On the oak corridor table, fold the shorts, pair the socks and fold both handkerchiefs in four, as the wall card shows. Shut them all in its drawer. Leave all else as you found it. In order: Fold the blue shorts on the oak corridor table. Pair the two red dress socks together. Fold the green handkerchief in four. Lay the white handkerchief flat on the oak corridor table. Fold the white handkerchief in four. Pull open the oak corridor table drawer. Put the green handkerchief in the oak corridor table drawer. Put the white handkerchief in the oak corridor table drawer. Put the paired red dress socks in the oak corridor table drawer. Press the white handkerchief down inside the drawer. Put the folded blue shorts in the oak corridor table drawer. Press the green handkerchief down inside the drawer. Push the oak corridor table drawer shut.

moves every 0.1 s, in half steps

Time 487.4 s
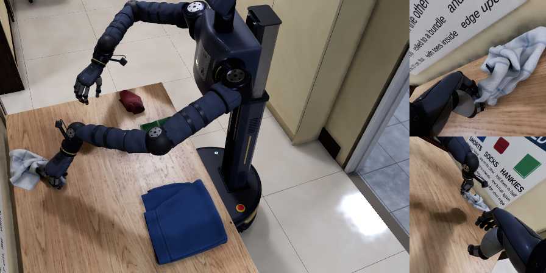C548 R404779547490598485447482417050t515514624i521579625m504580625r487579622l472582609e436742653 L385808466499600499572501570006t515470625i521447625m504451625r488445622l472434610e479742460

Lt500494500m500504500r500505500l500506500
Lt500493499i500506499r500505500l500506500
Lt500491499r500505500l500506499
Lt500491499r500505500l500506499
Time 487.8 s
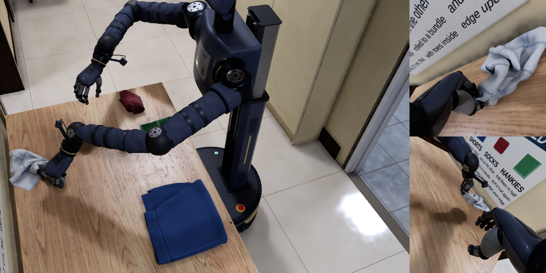C548 R404779547490598485447482417050t515514624i521579625m504580625r487579622l472582609e436742653 L385808466499600499572501570000t515467625i521451625m503452626r487451622l472442609e479742460

Lt500495499i500501500l500507500
Lt501484495i499508497m501505498l500509500
Lt503472489i498515494m501508496
Lt504463483i497519491m502510494
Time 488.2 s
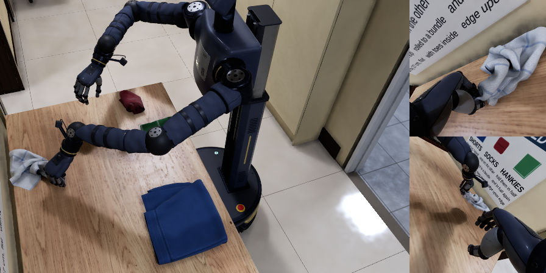C548 R404779547490598485447482417050t515514624i521579625m504580625r487579622l472582609e436742653 L385808466499600499572501570000t515466625i521451625m503453626r488454622l472451609e479742460

Lt504464483
hold
Lt504464483
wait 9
L501494498
L501482498
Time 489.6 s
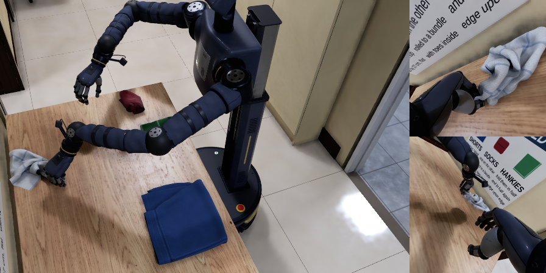C548 R404779547491598485447482417050t515514624i521579625m504580625r487579622l472582609e436742653 L385807466499600499571501570000t515466625i522451625m502453626r488454622l472452609e479741460

L500470500499502502500
L504464501498504506500e507478483
L510462502495506507500
L514464501493508506500
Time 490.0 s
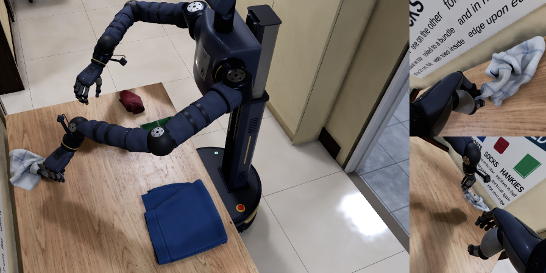C548 R404779547491598485447482417050t515514624i521579625m504580625r487579622l472582609e436742653 L387800466495600496574506567000t515465625i522451625m502453626r488454622l472452609e481738457

L520466504493510506500
L524468505496510505500
L526472506496508505500
L524476505496506505500
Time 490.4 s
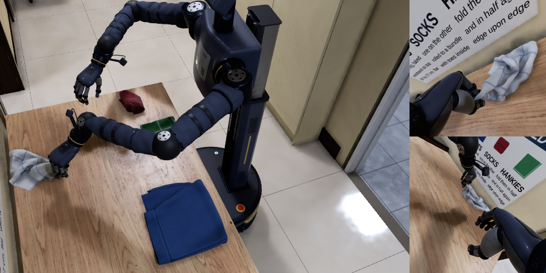C548 R404779547491598485447482417050t515514624i521579625m504580625r487579622l472582609e436742653 L391793467491599493578512562000t515465625i522451625m502453626r488454622l472452609e486735451

L520482504496504505500
L516488502499504504500
hold
hold
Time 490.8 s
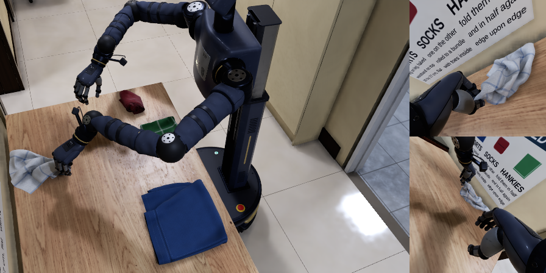C548 R404779547491598485447482417050t515514624i521579625m504580625r487579622l472582609e436742653 L394791467488599492579514560000t515465625i522451625m502453626r488454622l472452609e490734447

hold
hold
hold
L502480501
L502460501498502499500
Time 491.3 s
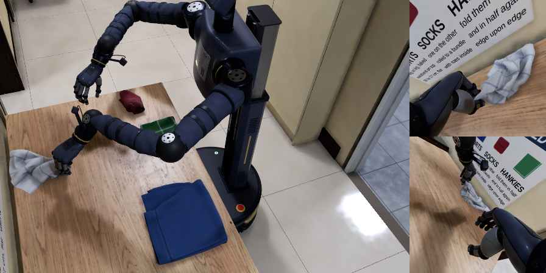C548 R404779547491598485447482417050t515514624i521579625m504580625r487579622l472582609e436742653 L394789467488599492579514560000t515465625i522451625m502453626r488454622l472452609e490733447

L502440501498504499500e506466491
L504432501499504502500e506464491
L506426502499504502500e508462490
L509428504500504500500
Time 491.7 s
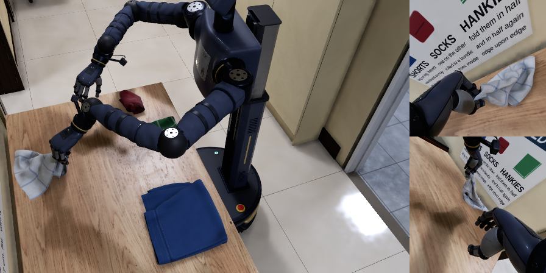C548 R404779547491598485447482417050t515514624i521579625m504580625r487579622l472582609e436742653 L395774468487599492580515558000t515465625i522451625m502453626r488454622l472452609e491726446

L509430504500504500500
L509430504499504502500
L514432503497506501500
L519432505499506502500
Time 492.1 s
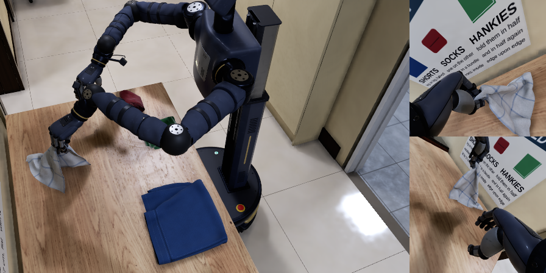C548 R404779547491598485447482417050t515514624i521579625m504580625r487579622l472582609e436742653 L397760469486599491582516554000t516465625i522451625m502453626r488454622l472452609e493720444

L526432506499506502500
L530434505499506504500e525466486
L534436507497506503500
L538436506497506501500
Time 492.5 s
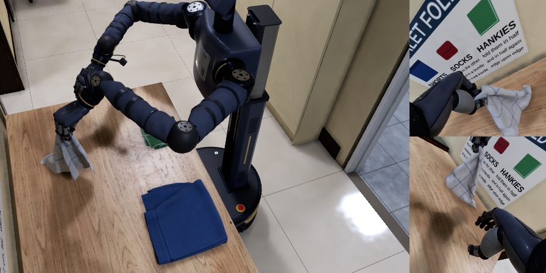C548 R404779547491598485447482417050t515514624i521579625m504580625r487579622l472582609e436742653 L404745470483598490584519550000t516465625i522451625m502453626r488454622l472452609e498714441

L539436509499508502500
L539436509499508502500
L539438509499506502500
L539440509499506502500
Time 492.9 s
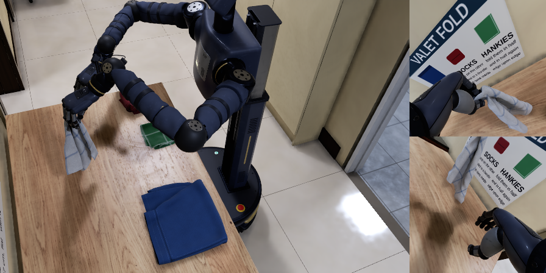C548 R404779547491598485447482417050t515514624i521579625m504580625r487579622l472582609e436742653 L412732472481598490586521546000t516465625i522451625m502453626r488454622l472452609e504709438

L539440509499506502500
L541442510499508502500e526474493
L541442510499508502500e528472494
L543442510499508502500
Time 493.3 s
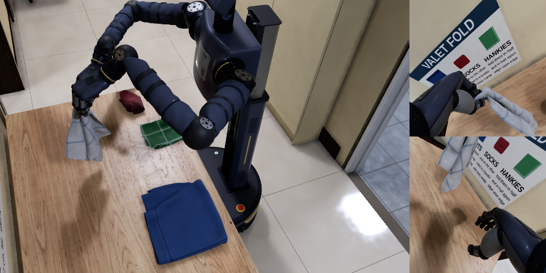C548 R404779547491598485447482417050t515514624i521579625m504580625r487579622l472582609e436742653 L421719474479597491588523541000t516465625i522451625m502453626r488454622l472452609e510704437

L541448512499506502500
L535456509499506502500
L525468508
L517476505500502500500
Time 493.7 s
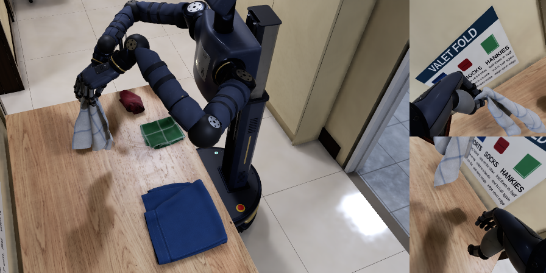C548 R404779547491598485447482417050t515514624i521579625m504580625r487579622l472582609e436742653 L428711476477597491589524538000t516465625i522451625m502453626r488454622l472452609e513701436

L509488504
hold
L500500500
hold
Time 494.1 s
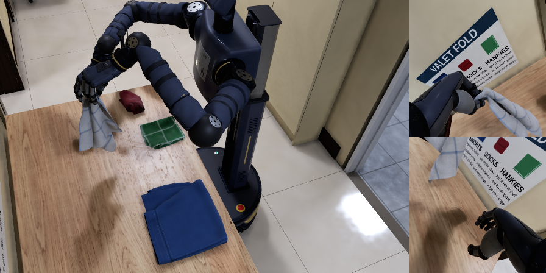C548 R404779547491598485447482417050t515514624i521579625m504580625r487579622l472582609e436742653 L428710476477597491589524537000t516465625i522451625m502453626r488454622l472452609e514701436

hold
hold
hold
hold
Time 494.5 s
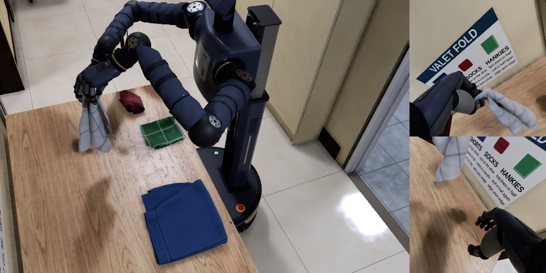C548 R404779547491598485447482417050t515514624i521579625m504580625r487579622l472582609e436742653 L428710476477597491589524538000t516465625i522451625m502453626r488454622l472452609e514701436

hold
hold
hold
hold
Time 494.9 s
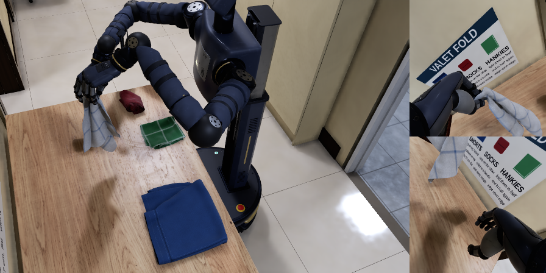C548 R404779547491598485447482417050t515514624i521579625m504580625r487579622l472582609e436742653 L428710476477597491589524538000t516465625i522451625m502453626r488454622l472452609e514701436

hold
hold
hold
hold
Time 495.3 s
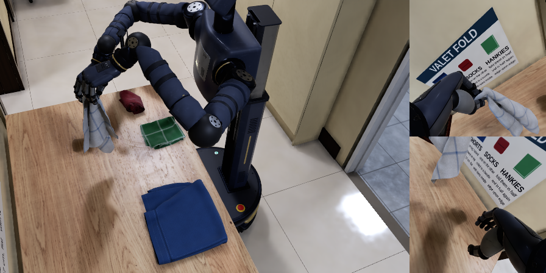C548 R404779547491598485447482417050t515514624i521579625m504580625r487579622l472582609e436742653 L428710476477597491589524538000t516465625i522451625m502453626r488454622l472452609e514701436

hold
hold
hold
hold
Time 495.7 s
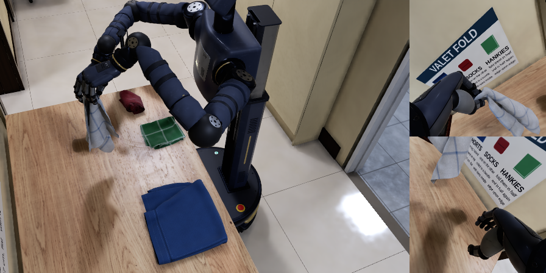C548 R404779547491598485447482417050t515514624i521579625m504580625r487579622l472582609e436742653 L428710476477597491589524538000t516465625i522451625m502453626r488454622l472452609e514701436

hold
hold
hold
hold
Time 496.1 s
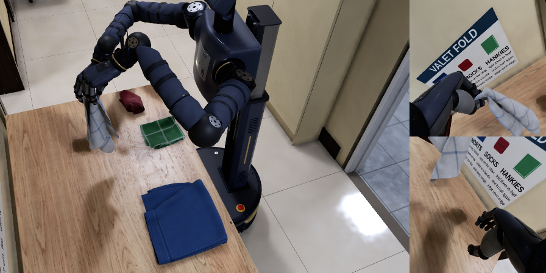C548 R404779547491598485447482417050t515514624i521579625m504580625r487579622l472582609e436742653 L428710476477597491589524538000t516465625i522451625m502453626r488454622l472452609e514701436

hold
hold
hold
hold
hold
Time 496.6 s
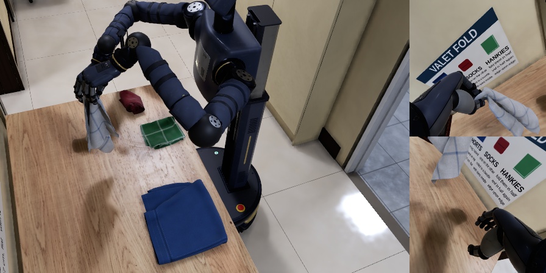C548 R404779547491598485447482417050t515514624i521579625m504580625r487579622l472582609e436742653 L428710476477597491589524538000t516465625i522451625m502453626r488454622l472452609e514701436

hold
hold
hold
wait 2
R500494500494506498500 L497500503500496500500
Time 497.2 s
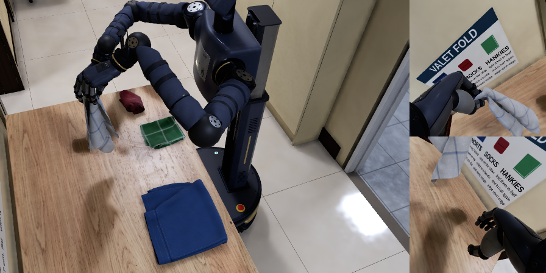C548 R404779547491598485447482417050t515514624i521579625m504580625r487579622l472582609e436742653 L428710476477597491589524538000t516465625i522451625m502453626r488454622l472452609e514701436

R499488502489514496500 L491502507500492500500
R501484503484520496500 L485504511500488500500
R501482503481522495500 L482504514498484499500
R501480503479524494500 L482504514498482499500
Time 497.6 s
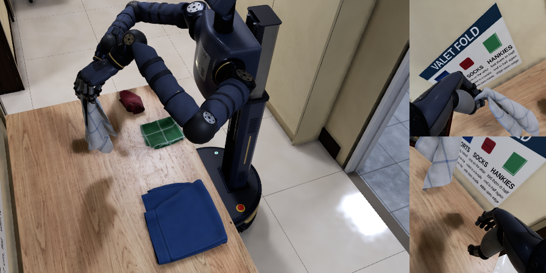C548 R404776547491597476436476427050t515514624i521579625m504580625r487579622l472582609e438744655 L426711478479597489586524545000t516465625i522451625m502453626r488454622l472452609e509699438

R500480500479526494500 L481504516499482502500
R503482499481524495500 L482506514499482502500
R503482497481524495500 L482506514500482500500
R503482497479526494500 L482506514500482500500
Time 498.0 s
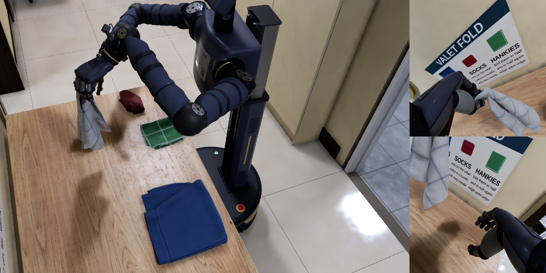C548 R405771546490592463423469444050t515514624i521579625m504580625r487579622l472582609e440748657 L422712481480597486579524556000t516465625i522451625m502453626r488454622l472452609e502697443

R503484497479526494500 L482506514500482500500
R503484497478524496500 L482506514500482500500
R503486497480524496500 L482504514500482500500e472484528
R506488496481524495500 L482504514500482500500e476480527
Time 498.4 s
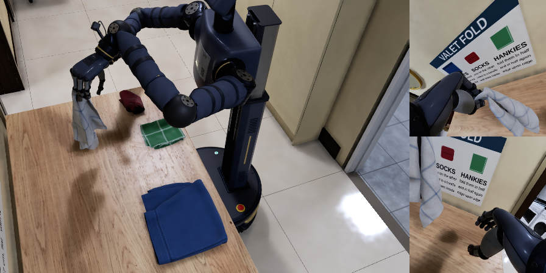C548 R405768545485586451413465465050t515514624i521579625m504580625r487579622l472582609e442754656 L418713484482597484571524566000t515465625i522451625m502453626r488454622l472452609e495694449

R506488496479524494500 L482504514500482500500e476480529
R507488494479524494500 L482506514500482500500e477480532
R505488493479526494500 L482506512500482500500e477480532
R505490493481526495500 L482506512500482500500e477484532
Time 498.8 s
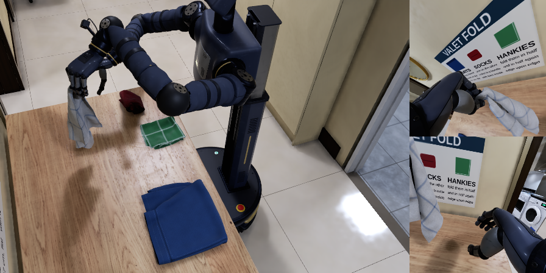C548 R406765544479578441407465487050t515514624i521579625m504580625r487579622l472582609e443760653 L414714487485597482562524575000t515465625i522451625m502453626r488454622l472452609e490690455

R505490493481524495500 L480504512500482500500e478482534
R507492492479524494500 L482504514500482500500e477484536
R506490490479524494500 L482504514499482502500e479484537
R507492488481526495500 L482506514499482502500e478486539
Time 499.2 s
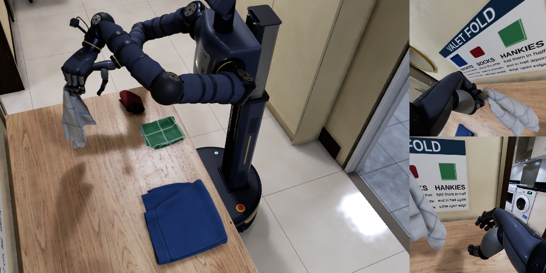C548 R407762542471570435405469509050t515514624i521579625m504580625r487579622l472582609e444767646 L410716489487597480551524583000t515465625i522451625m502453626r488454622l472452609e485687463

R508492484481526495500 L482504512500482500500e478486539
R511494483479524494500 L482504512500482500500e478488541
R511494483479524494500 L482506514500482500500e480490541
R511494483481526495500 L481506516500484500500e479492543
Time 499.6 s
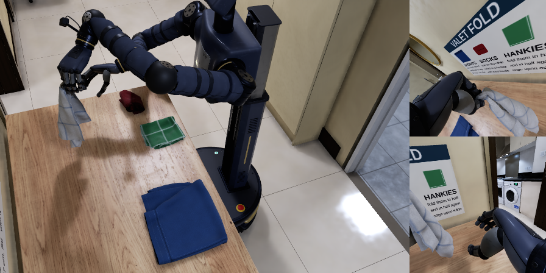C548 R408760538461561431408476531050t515514624i521579625m504580625r487579622l472582609e445774636 L406717492490597478539524589000t515465625i522451625m502453626r488454622l472452609e481684472

R510492480481526495500 L480504514500484500500e479492543
R511494478478524496500 L480504512500482500500e481494544
R513494477478524496500 L482504512499482502500e480496546
R513496477481524495500 L482506514499482502500e480500546
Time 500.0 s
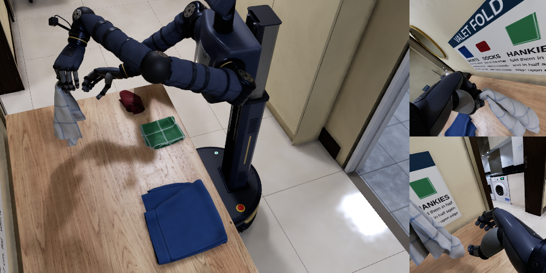C548 R410759534450551430415486551050t515514624i521579625m504580625r487579622l472582609e448779623 L402718495493597477527524593000t515465625i522451625m502453626r488454622l472452609e477683481

R512496475481524495500 L482504514500482500500e481502548
R511496477481522495500 L484504513500484500500e482502547
R510496480484520496500 L486504509500486500500e487502540
R508498486488516497500 L491502507500490500500
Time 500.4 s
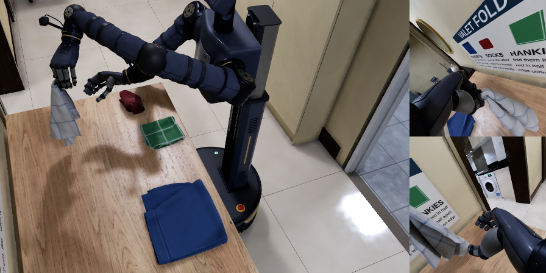C548 R412758529440544433424497565050t515514624i521579625m504580625r487579622l472582609e451782610 L398719497496597476516524596000t515465625i522451625m502453626r488454622l472452609e473683491

R506498490493510497500 L493502506500494500500
R504500495496504499500
hold
hold
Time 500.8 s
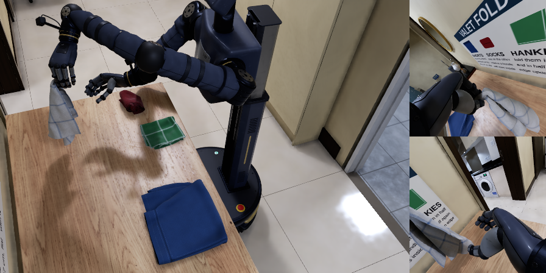C548 R413757528438542434427500569050t515514624i521579625m504580625r487579622l472582609e452783607 L397719498497597476513524596000t515465625i522451625m502453626r488454622l472452609e472684493

hold
hold
hold
L500500500500498500500
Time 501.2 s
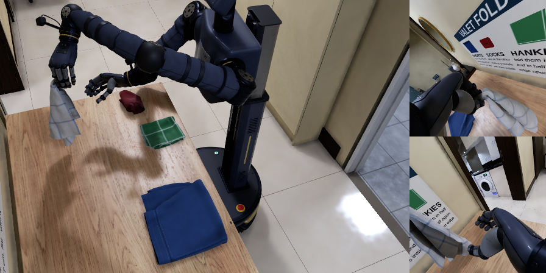C548 R413757528438542434427500569050t515514624i521579625m504580625r487579622l472582609e452783607 L397719498497597476513524596000t515465625i522451625m502453626r488454622l472452609e472684493

hold
hold
hold
hold
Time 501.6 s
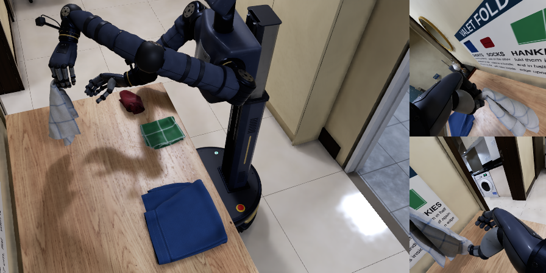C548 R413757528438542434427500568050t515514624i521579625m504580625r487579622l472582609e452783607 L397719498497597476513524596000t515465625i522451625m502453626r488454622l472452609e472684494

hold
hold
R492504488498502499500e494494493
R483508478
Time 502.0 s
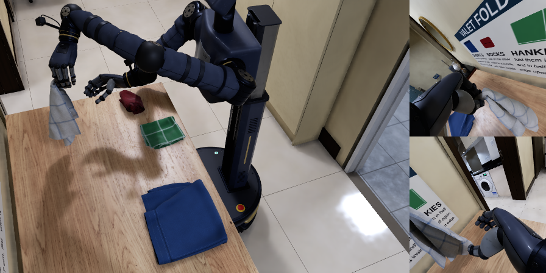C548 R412758526437542434428501569050t515514624i521579625m504580625r487579622l472582609e451782607 L397719498497597476513524596000t515465625i522451625m502453626r488454622l472452609e472684494

R474514468500502500500
R468518466499504502500
R465518463
R465518463499502502500
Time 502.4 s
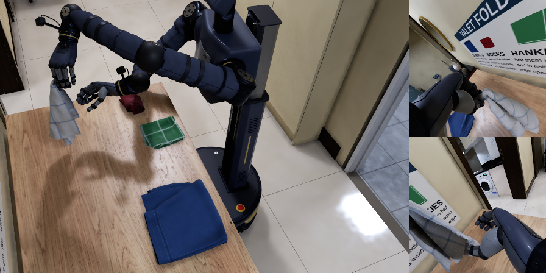C548 R404762519436541435429500570050t515514624i521579625m504580625r487579622l472582609e451781602 L397719498497597476513524596000t515465625i522451625m502453626r488454622l472452609e472684494

R464520465
R466522467498502499500e497490481
R468520472
R473516476500500500500
